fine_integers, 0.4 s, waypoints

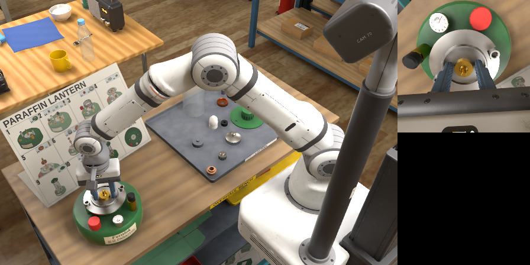R 425 466 120, 0 0 -100, 50 87 0, 38. Base. Camera -321 721 1074, 56 -45 -69, -63 -78 0
42530,46637,11994,-8105,-30328,-6,3804,0,0,0

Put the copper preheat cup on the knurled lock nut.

42866,45766,15611,-8122,-30320,-6,3804,11,2,0
